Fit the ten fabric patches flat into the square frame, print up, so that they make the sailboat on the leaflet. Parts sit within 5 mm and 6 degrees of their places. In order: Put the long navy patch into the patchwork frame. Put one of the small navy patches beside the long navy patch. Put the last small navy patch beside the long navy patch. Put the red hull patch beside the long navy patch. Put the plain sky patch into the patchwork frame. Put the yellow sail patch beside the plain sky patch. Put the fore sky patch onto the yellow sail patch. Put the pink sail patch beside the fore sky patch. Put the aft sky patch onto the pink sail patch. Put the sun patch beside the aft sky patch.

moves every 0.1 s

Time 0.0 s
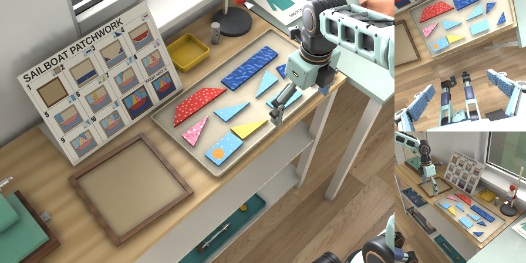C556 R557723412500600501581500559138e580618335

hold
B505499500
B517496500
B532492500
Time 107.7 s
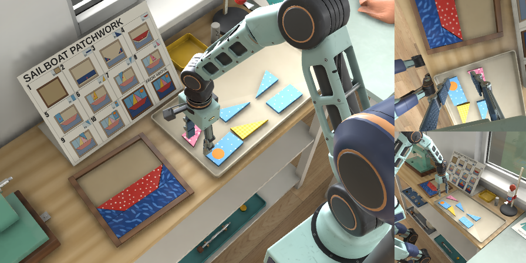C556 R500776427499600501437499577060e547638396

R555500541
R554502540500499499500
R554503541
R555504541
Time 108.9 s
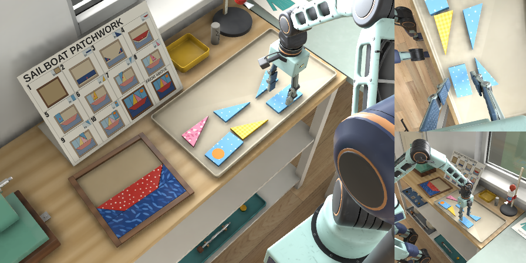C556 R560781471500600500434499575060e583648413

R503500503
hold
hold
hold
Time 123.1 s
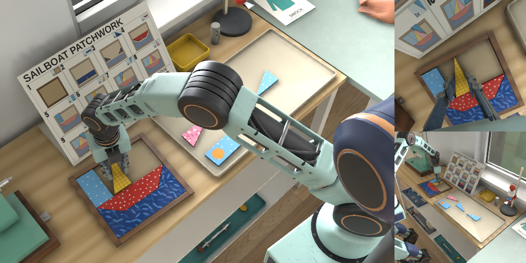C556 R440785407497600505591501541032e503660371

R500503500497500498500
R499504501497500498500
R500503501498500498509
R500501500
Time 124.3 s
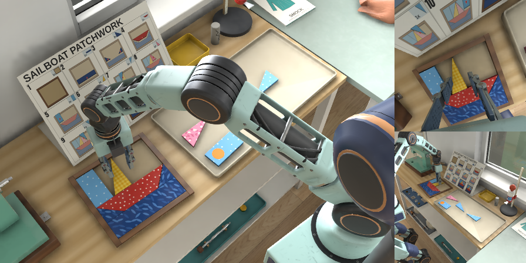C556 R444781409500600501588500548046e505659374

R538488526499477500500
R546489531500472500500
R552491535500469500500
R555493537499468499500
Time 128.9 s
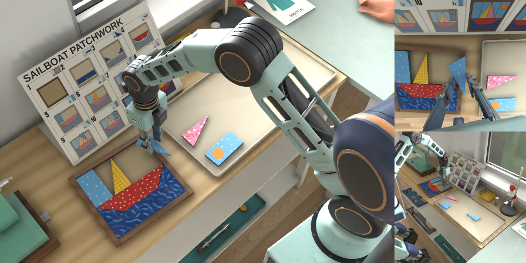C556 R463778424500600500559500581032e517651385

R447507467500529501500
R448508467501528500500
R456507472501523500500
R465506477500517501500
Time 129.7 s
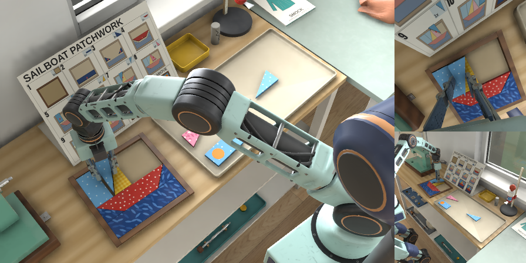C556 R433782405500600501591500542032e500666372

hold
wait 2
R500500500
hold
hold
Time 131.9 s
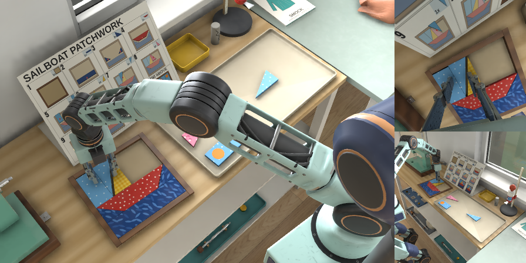C556 R431784405499600501591501542041e499669372

R509486505500504500500
R519488512500509500500
R531487520500515500500
R540486525500520499500
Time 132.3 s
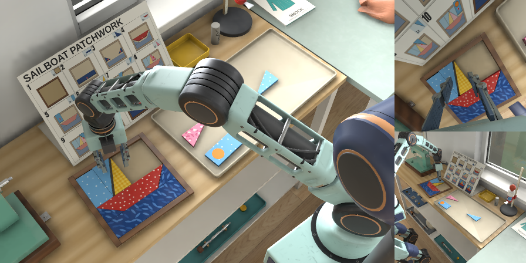C556 R442779412499600501596501526046e503661373

R551487531500525499500
R557491536500528499500
R560496538500530499500e520481510
R559500537500530499500e517487511
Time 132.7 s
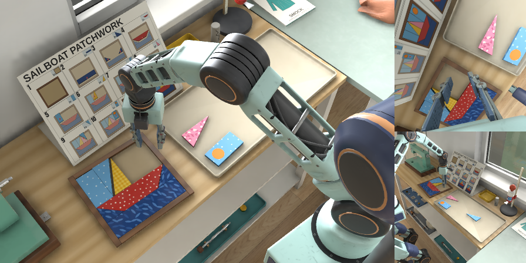C556 R466776427500600501599501484046e513651377

R559504536500529499500e516492514
R557507536500528500500e514496517
R550509531500524500500
R539508524500517499500
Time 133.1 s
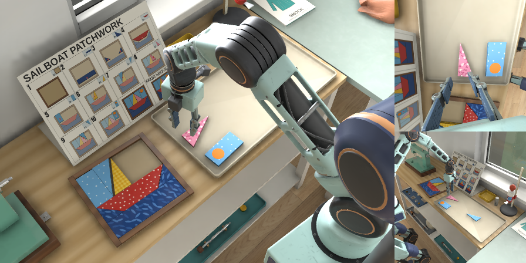C556 R490779441500600501585501448046e519648384

R528507517500510499500
R517504511500504500500
R509502506501502499500
R504501502
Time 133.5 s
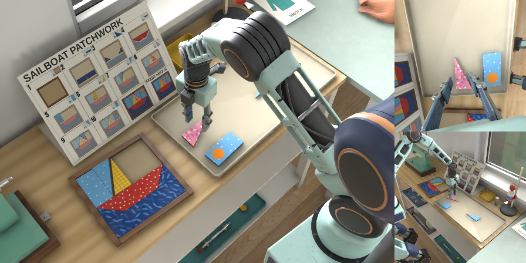C556 R496780445500600501581500442046e522649388

hold
hold
hold
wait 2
R499510500
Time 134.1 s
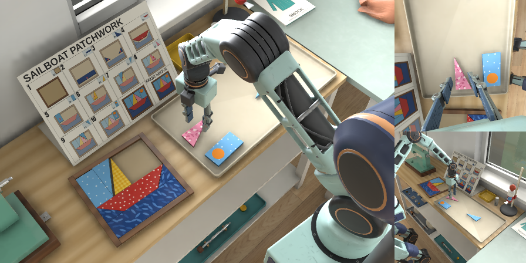C556 R497780445501600501581500442046e521649387

R498518500500499501500
R499517500
R500509501500500501484
R500504500
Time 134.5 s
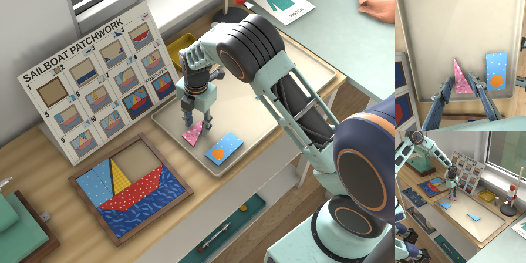C556 R496787445500600501582501442046e520652390

hold
hold
R499499500
R499493500
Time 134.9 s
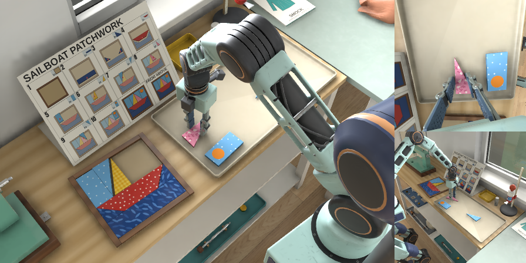C556 R496787445500600501582501442033e520652390

R499487500500499500497
R495487496500495500497
R489491492500489499497
R480491487500482499497
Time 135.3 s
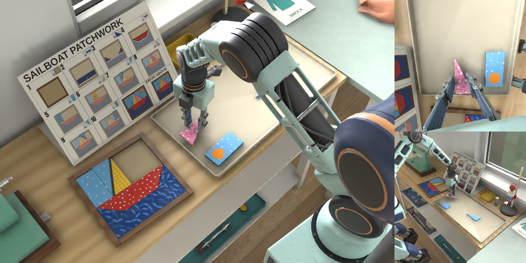C556 R495783444500600501585501447033e521649388

R474489483500476500497
R468490478500471500497
R464492476500467500497
R461495474499465500497
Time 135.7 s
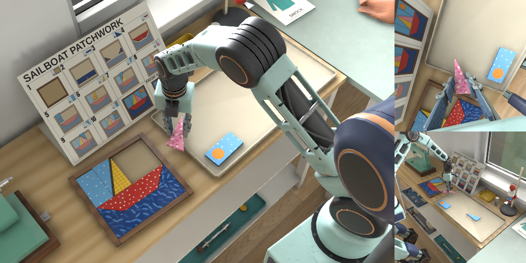C556 R480778435500600501599500489033e519648383

R461497475499465500497
R462500474500465500497
R462503474500465501497
R464506475499466501500
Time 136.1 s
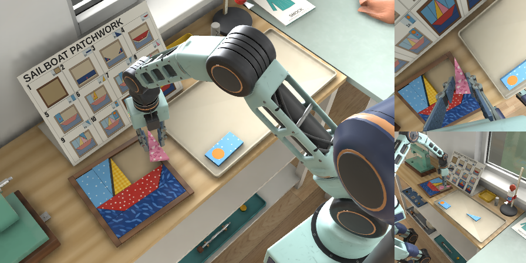C556 R466777425500600501594500535033e515650381

R463508475499467500500
R467508479500472500500
R474508483500479501500
R483505489500488501500
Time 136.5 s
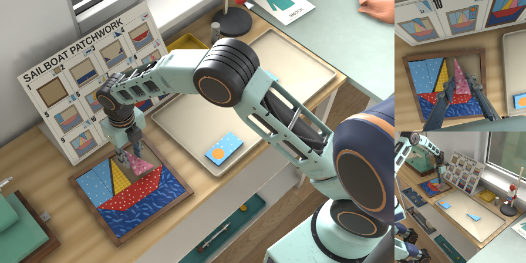C556 R451781415500600501569500572033e510657380

R489504492500494501500
R494502495
R498501498
hold
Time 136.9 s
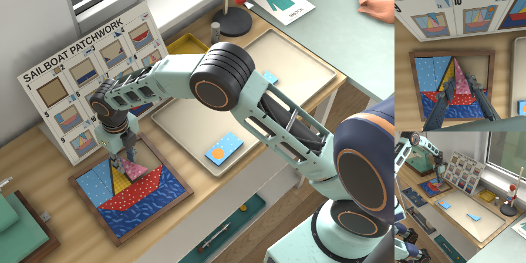C556 R446782412499600501563500578033e508658379

R500500500500500500500
hold
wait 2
R499504501501500502500
R499508501502500503500
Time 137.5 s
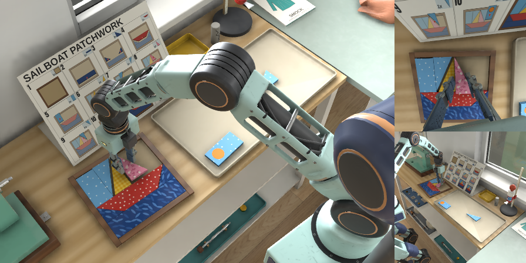C556 R446783413497600502562500578033e508658379

R500508500502500502500
R500506499
R499504498
R497502496
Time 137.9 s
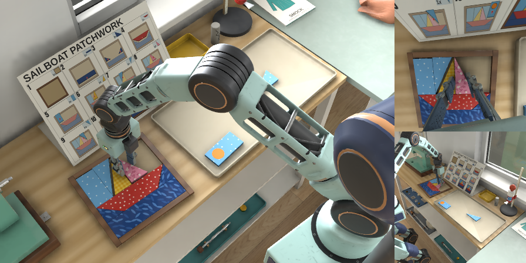C556 R446786412496600503563500578033e508659379

R496500495
R497500495
R499500497499500499500
R499501499497500498500
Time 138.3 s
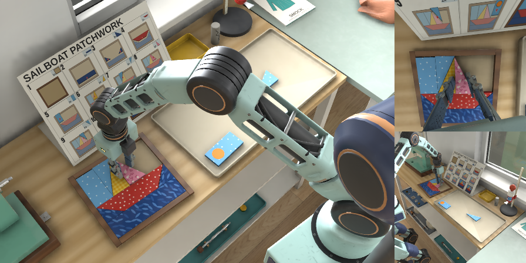C556 R445786410497600502562500578033e507659378

R499502500497500498500
R499501500498500498508
hold
hold
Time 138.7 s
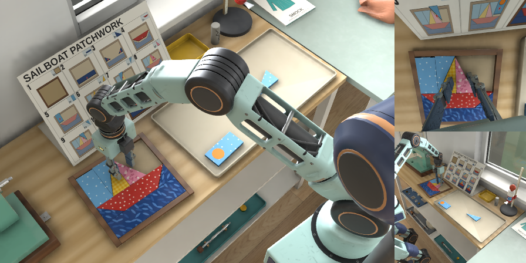C556 R444786410499600500562501578041e506661380

R500501500
R500500500
R500494500
R501488501500501500505
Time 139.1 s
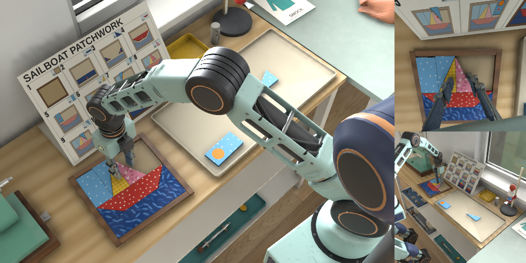C556 R444784410499600500563501578041e506661379

R508488506500503500500
R517490513500507500500
R528490521500512500500
R537489528500516500500
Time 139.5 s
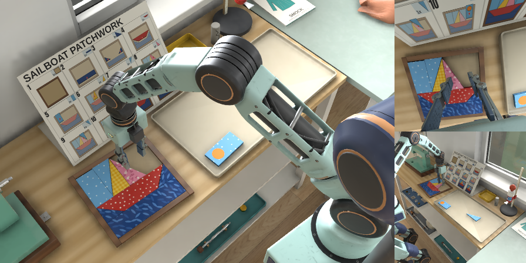C556 R454780417499600500573501569046e511655381

R545491533500518500500
R551493537500521499500
R554494540500522499500
R553494539500522499500
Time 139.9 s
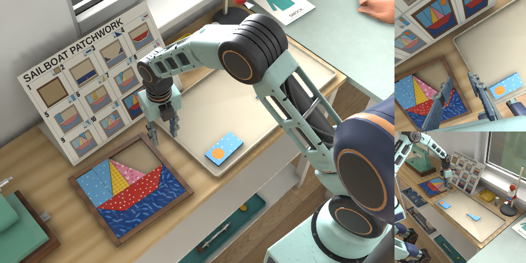C556 R476777433499600500590501543046e521648386

R554496540500523499500
R553497540500522500500
R552499539500522500500
R553500539500522499500
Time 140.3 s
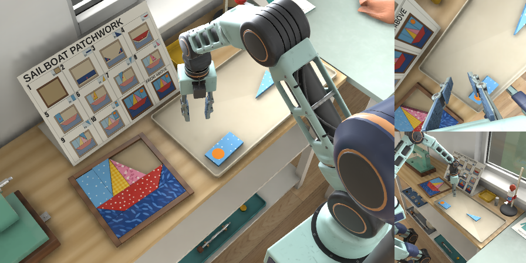C556 R499776450499600500599501510046e530646393

R553502539500522499500
R553503540501522499500
R554504540501523500500
R553505539500522500500
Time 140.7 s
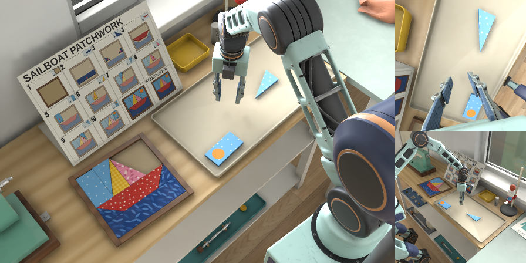C556 R523777467499600500597501477046e538648402

R554506540500522500500
R552507539501522499500
R544506532501517500500
R535505526501513500500
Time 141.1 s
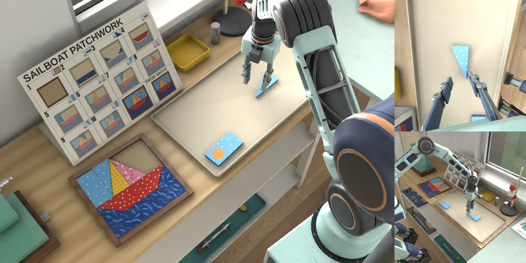C556 R544780482499600500587501450046e546655412

R526504519501508500500
R515503512501504499500
R507501506
R503500502
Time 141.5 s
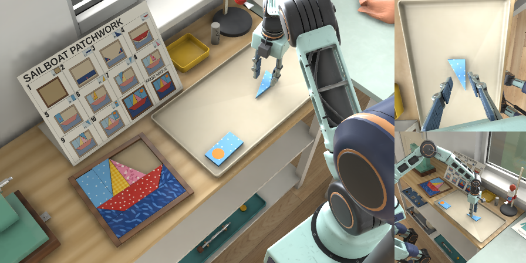C556 R550781487500600501583500445046e549658416

hold
hold
R500500500
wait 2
R501510500
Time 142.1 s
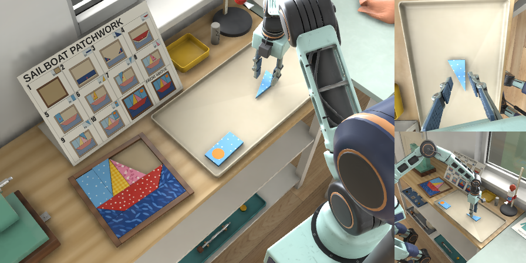C556 R550781487500600502584501445046e549658415

R502518500
R502517500
R501509500500500501484
hold
